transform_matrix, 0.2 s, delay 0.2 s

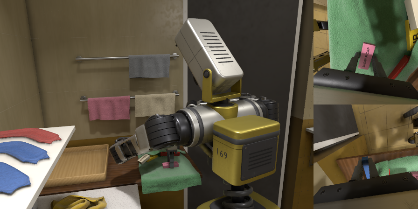R 513 -171 71, 18 1 -98, -95 26 -17, 17. L 390 13 24, 0 -1 -100, 96 -26 0, 39. Base. Camera -528 501 571, 89 -41 -23, -42 -91 -3
right matrix: -0.252 -0.951 0.177 0.513 -0.966 0.257 0.005 -0.171 -0.051 -0.170 -0.984 0.071; gripper: 0.017
left matrix: 0.264 0.964 0.002 0.390 0.964 -0.264 -0.006 0.013 -0.005 0.004 -1.000 0.024; gripper: 0.039
base: 0.000 0.000 0.000

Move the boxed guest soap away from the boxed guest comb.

right matrix: -0.252 -0.951 0.178 0.513 -0.966 0.257 0.006 -0.172 -0.051 -0.170 -0.984 0.072; gripper: 0.010
left matrix: 0.235 0.972 0.004 0.392 0.972 -0.235 0.010 0.015 0.011 0.002 -1.000 0.050
